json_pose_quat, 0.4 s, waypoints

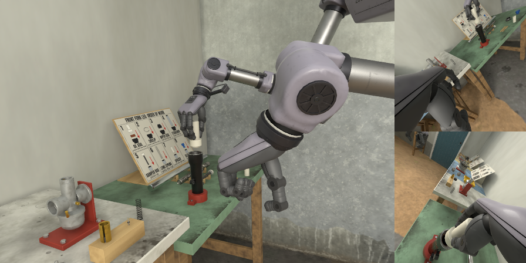R 559 -187 231, 0 2 -100, 71 71 1, 20, tips 15 26 124, 22 61 124, 5 61 124, -12 43 56, -28 40 51. L 477 328 203, -3 0 -100, -70 71 2, 30, tips 15 -16 109, 24 -77 110, 5 -43 74, -11 -40 66, -27 -38 59. Base. Camera 571 769 415, -2 -98 -18, -100 3 -6
{"right": {"position": [0.559, -0.187, 0.231], "rotation": [0.005, -0.382, -0.924, -0.009], "gripper": 0.020, "thumb": [0.015, 0.026, 0.124], "index": [0.022, 0.061, 0.124], "middle": [0.005, 0.061, 0.124], "ring": [-0.012, 0.043, 0.056], "little": [-0.028, 0.040, 0.051]}, "left": {"position": [0.477, 0.328, 0.203], "rotation": [0.013, 0.380, -0.925, -0.007], "gripper": 0.030, "thumb": [0.015, -0.016, 0.109], "index": [0.024, -0.077, 0.110], "middle": [0.005, -0.043, 0.074], "ring": [-0.011, -0.040, 0.066], "little": [-0.027, -0.038, 0.059]}, "base": [0.000, 0.000, 0.000]}

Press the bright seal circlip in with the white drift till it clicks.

{"right": {"position": [0.560, -0.181, 0.228], "gripper": 0.005, "thumb": [0.018, 0.052, 0.115], "index": [0.021, 0.046, 0.119], "middle": [0.005, 0.049, 0.118], "little": [-0.027, 0.040, 0.051]}, "left": {"gripper": 0.029, "index": [0.023, -0.077, 0.109], "little": [-0.027, -0.037, 0.059]}}
